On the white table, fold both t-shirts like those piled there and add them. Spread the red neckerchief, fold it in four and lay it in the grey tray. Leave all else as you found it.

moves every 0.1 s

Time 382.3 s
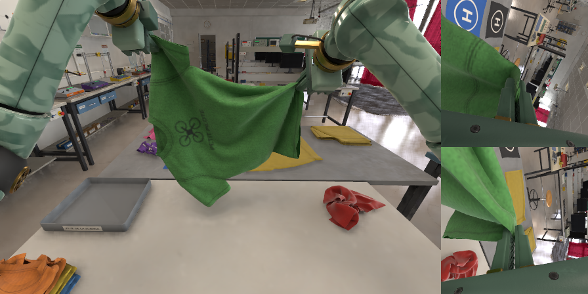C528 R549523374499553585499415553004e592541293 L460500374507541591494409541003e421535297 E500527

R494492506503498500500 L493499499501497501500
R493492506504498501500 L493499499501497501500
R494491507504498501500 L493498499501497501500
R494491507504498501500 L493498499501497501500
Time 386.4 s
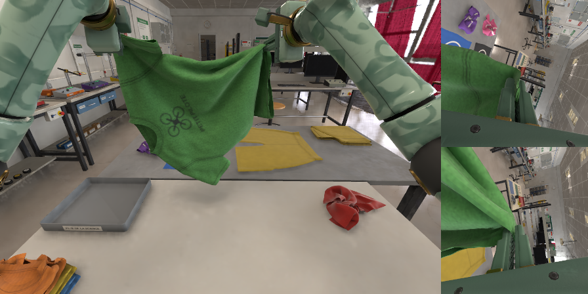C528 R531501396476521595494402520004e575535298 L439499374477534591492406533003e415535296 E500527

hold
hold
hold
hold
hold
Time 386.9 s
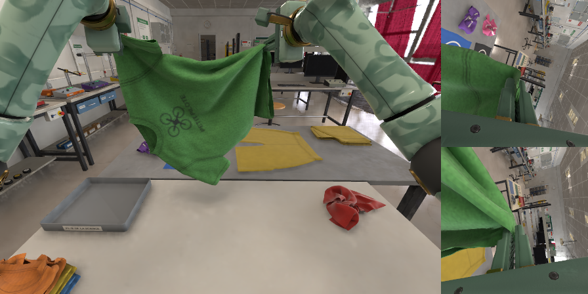C528 R531501396476521595494402520004e575535298 L439499374477534591492406533003e415535296 E500527

hold
hold
hold
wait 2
R502502498499501500500 L501499500501501500500
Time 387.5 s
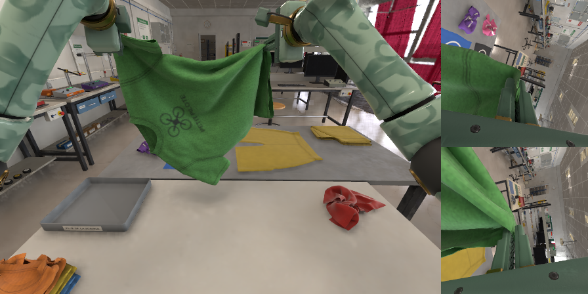C528 R531501396476521595494402520004e575535298 L439499374477534591492406533003e415535296 E500527

R505506497498502500500 L503499502501502500500
R506509496497502500500 L505499503501502500500
R507510495497502500500 L506498503500502500500
R508511495497502499500 L506498503500503500500
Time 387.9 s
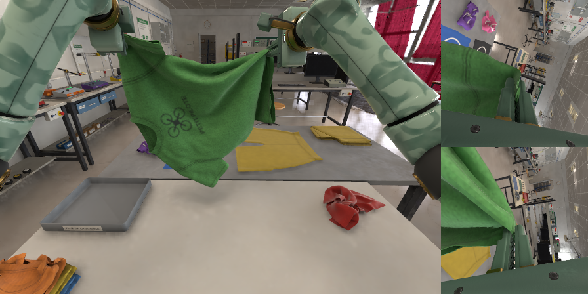C528 R533504395479525595495403524004e577536298 L441498375479534592493406533003e416535296 E500527

R508511494496503499500 L506499503501503500500
R507511494496503499500 L506499503501503500500
R507511494496503500500 L506499503501503500500
R509512494495503500500 L506498504501503500500
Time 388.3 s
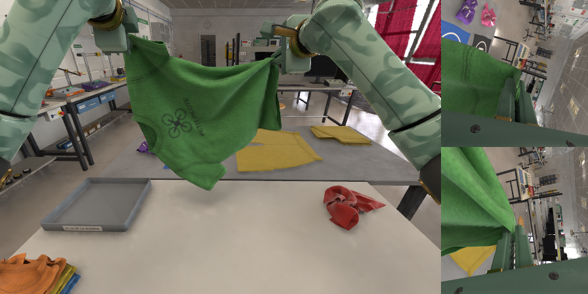C528 R536509393483530594495405530004e580538297 L444498377483533593494406533003e416535296 E500527

R509513494495503500500 L506498504501503500500
R508513494496503499500 L506498504501503500500
R508513494496503499500 L506499504501503500500
R509513494495503499500 L507499504501503500500
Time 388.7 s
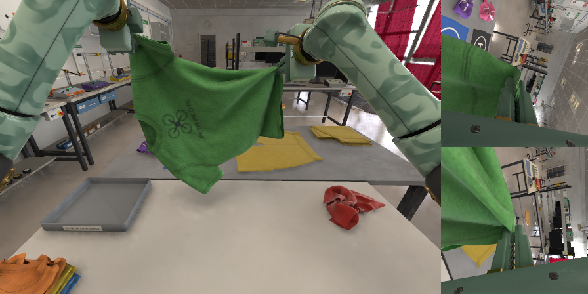C528 R540516390488537592496407537004e582541297 L446498379488532594496405532003e417534296 E500527

R509513494495503500500 L507498503501503500500
R508512494495503500500 L506498503501503500500
R508512494496503499500 L506498503501503500500
R508511494496502499500 L506499504501503500500
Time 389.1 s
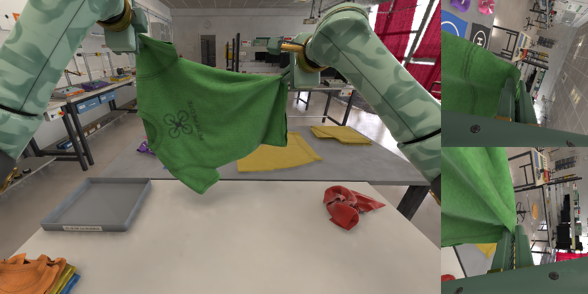C528 R544521388492543590497410543004e585542296 L449498381492531595497405531003e418534296 E500527

R508511494496502499500 L506499504501503500500
R508510494496503500500 L506499503501503500500
R506510495496503500500 L505498502501503500500
R506509495496502500500 L504498502
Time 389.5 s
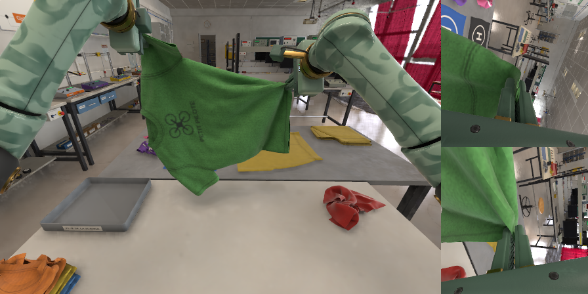C528 R547526386495548588498412548004e587544296 L451497383496531595498405531003e419534296 E500527

R506508496497502499500 L504498502500502500500
R504504497 L503499501
R501501498499500500500
hold
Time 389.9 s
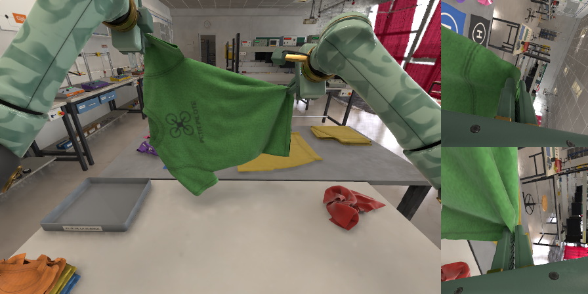C528 R548528385496550587499413550004e588545295 L452497383497531595499405531003e420534297 E500527

hold
hold
hold
hold
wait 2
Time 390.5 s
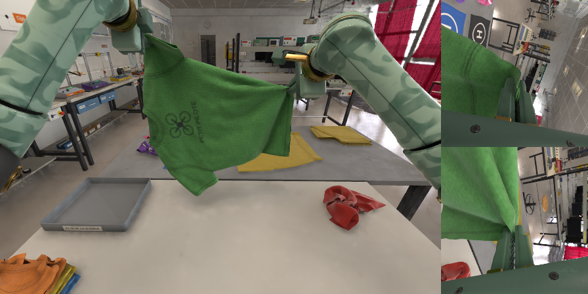C528 R548528385496550587498413550004e588545295 L452497383497531595499405531003e420534297 E500527

hold
hold
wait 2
E500514
E500542
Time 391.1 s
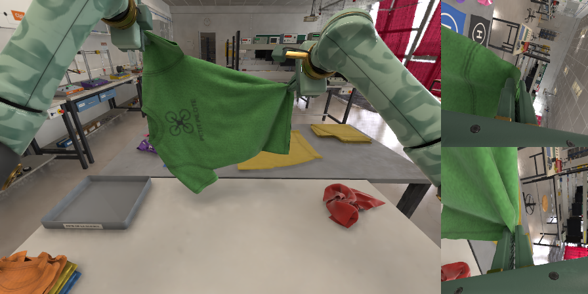C529 R548527385496550587498413550004e588544295 L452497384497531595499405531003e420533297 E500528

E500573
E500593
E500591
E500567
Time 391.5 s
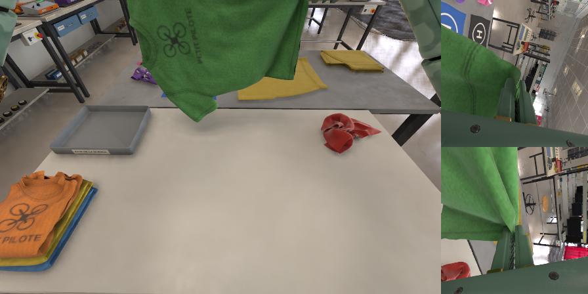C547 R548519388496550587499413550004e588536298 L452489386497531595499405531003e420525299 E500546

hold
hold
hold
hold
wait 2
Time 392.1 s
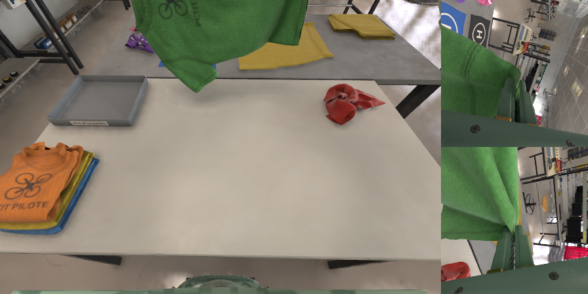C555 R548516389496550587499413550004e588533300 L452486388497531595499405531003e420522301 E500554

R495503504500501500500 L495504504
R491507508500502500500 L491508508501501500500
R489509509500502499500 L489511509501502500500
R491509506500502499500 L491512506500502500500
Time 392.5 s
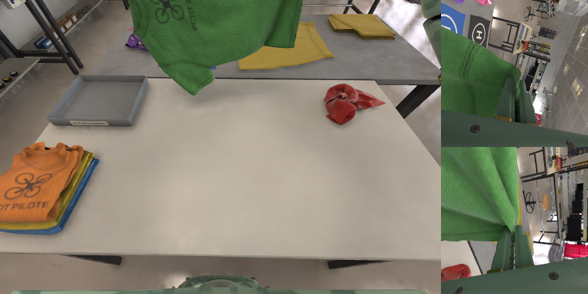C555 R545519392498550587499413550004e584534301 L450489391498530595499405530003e418525301 E500554

R494510502500502500500 L495512501
R496511499 L497512498499501500500
R497512495499501500500 L498515494498501500500
R499513492498500500500 L499515491497501500500
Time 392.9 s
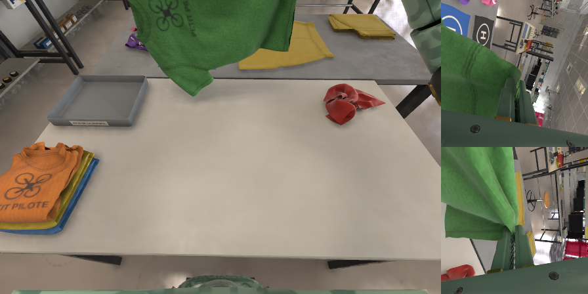C555 R543524392500551586500414551004e583536301 L448495390500532595500405532003e414529300 E500554

R501514489497500500500 L500516487497500500500
R502515487497500500500 L503515485497500500500
R502514486497500500500 L503516485496500500500
R502514486497500500500 L502515485496500500500
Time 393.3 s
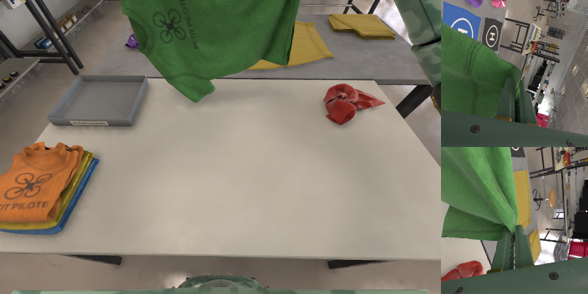C555 R543530388500554584500416554004e587540300 L448502385500536593500407536003e411534300 E500554

R501513485497500500500 L502515484496500500500
R502513485496500500500 L502515484495500500500
R502513485496500500500 L502515483494500500500
R502512484496500500500 L502514483494500500500
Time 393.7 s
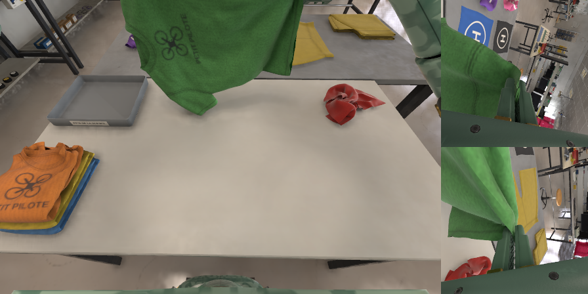C555 R544536381500558582500418558004e590543298 L449508378500542591500409542003e409537299 E500554

R503512483495500500500 L503514482495500501500
R503512482495500500500 L503514481495500500500
R503512482495500500500 L503514480494500500500
R503512482495500500500 L503514480494500500500
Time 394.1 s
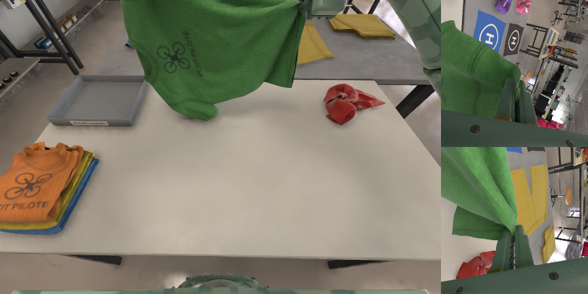C555 R545542373500563577500423563004e594545296 L451515370500550587500413550003e406540298 E500554

R503512481495500500500 L504514480494500500500
R503513481495500500500 L504514479494500500500
R503512481496500500500 L504514479494500500500
R504513480495500500500 L504515479494500500500
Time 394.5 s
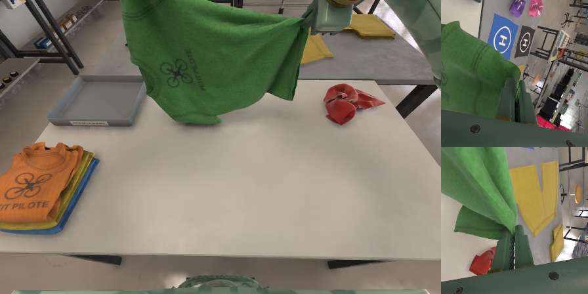C555 R546546367500567574500426567004e599547293 L452521362500555583500417555003e404540296 E500554

R504513480495500500500 L504515479493500500500
R504513481495500500500 L504515479493500500500
R503514481494500500500 L504516478492500500500
R503515480493500500500 L503516478491500500500
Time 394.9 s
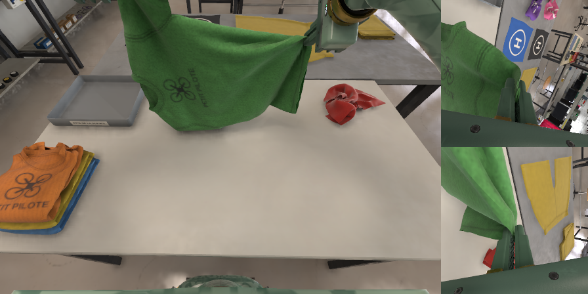C555 R548553357500573568500432573004e603548290 L454529352500564577500423564003e400538295 E500554

R503515480493500500500 L503516478490500500500
R503515480493500499500 L504516478490500500500
R503515481492500500500 L504516477490500500500
R503515481492500500500 L504516477490500500500
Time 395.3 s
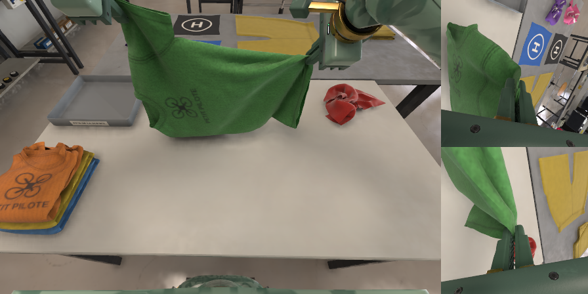C555 R549560349500580560500440580004e607547288 L455536343500574567499433574003e396534292 E500554

R503515480493500500500 L504516477490500500500
R504515480493500500500 L504516477490500500500
R504515480492500500500 L504517477490501500500e496496497
R503514481493500500500 L503515479491500500500e498497498
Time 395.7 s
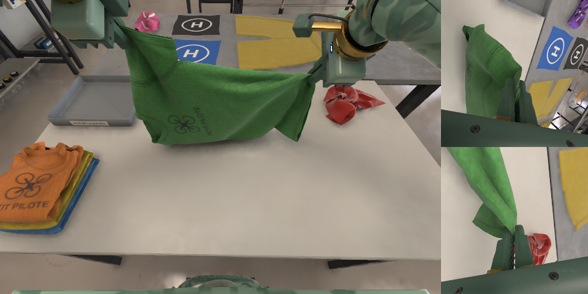C555 R551566341500585552500448585004e611547285 L457543334500582557500443582003e394530291 E500554

R502509488495500500500 L502509487494500500500
L501503495
hold
hold
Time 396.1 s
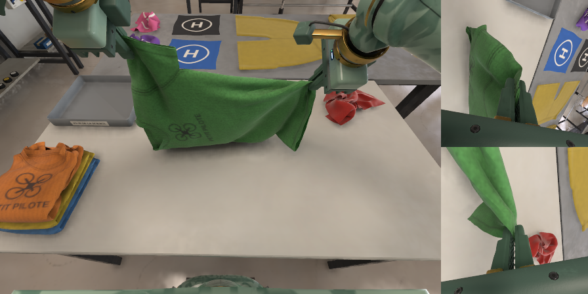C555 R551568339500587549500451587004e612547284 L457545332500584554500446584003e394530290 E500554

L500499499
R500500498 L500500497499500500500
R501506491497500500500 L502506490496500500500
R502512484495500500500 L503513482492500500500
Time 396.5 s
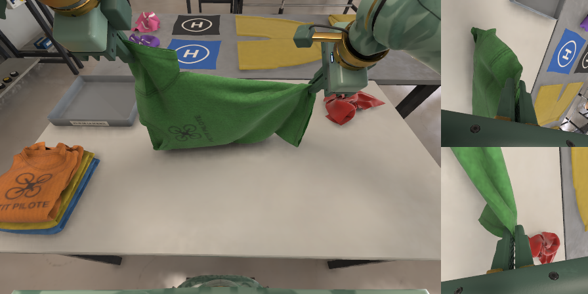C555 R551570337500588547500453588004e612547283 L458547329500586551500449586003e393529290 E500554

R503515480493500500500 L504516478491500500500
R504515480493500500500 L504516477490500500500
R504515480493500500500 L504516477489500499500
R504515481493500500500 L504516477489500499500
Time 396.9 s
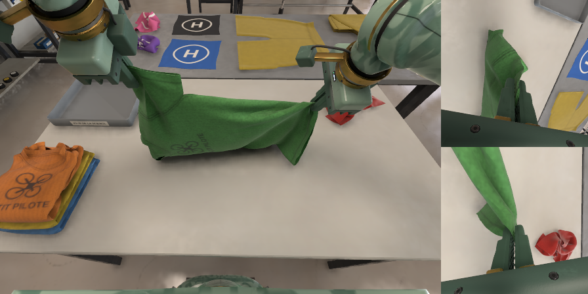C555 R553575330500592540500460592004e615548280 L459553321500592540500460592003e392528289 E500554

R503515480493500500500 L504517477489500500500
R503515480494500500500 L504516477490500500500
R503515481494500500500 L504516478490500500500e502505502
R503514481494500500500 L504516478489500500500
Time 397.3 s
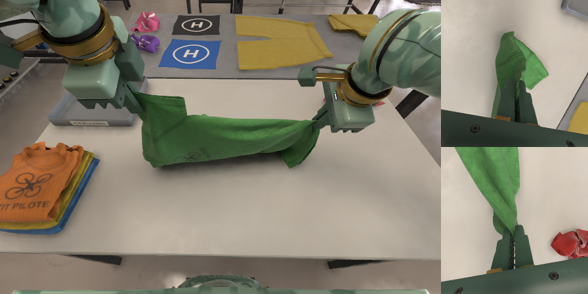C555 R554582321500595530500470595004e618549277 L461561311500597524499476597003e392528289 E500554

R503515481493500500500 L504516478489500500500
R503515481493500500500 L504516478490500500500
R503514482494500500500 L503516478490500500500
R503513482494500500500 L503515478490500500500
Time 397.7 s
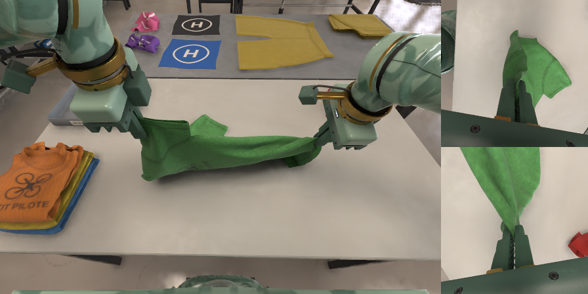C555 R555588314500597523500477597004e620550274 L463567303500599511499489599003e393531290 E500554

R503514481494500500500 L503515479490501500500
R503514481494500500500 L504515479490501500500
R503514482494500500500 L504515479490500500500e501512502
R503513483494500500500 L504514480490500499500e503515502
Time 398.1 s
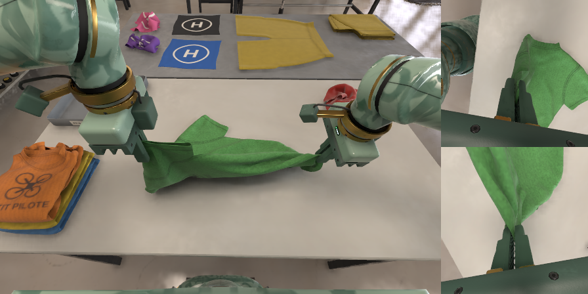C555 R557595306500599513500487599004e622552271 L464574293500600495500505600003e394534291 E500554

R503513483494500500500 L504514480491500499500
R503513483494500500500 L503514481492500500500
R503512483494500500500 L503514481492500500500
R503512483494500500500e502507493 L503513481492500500500
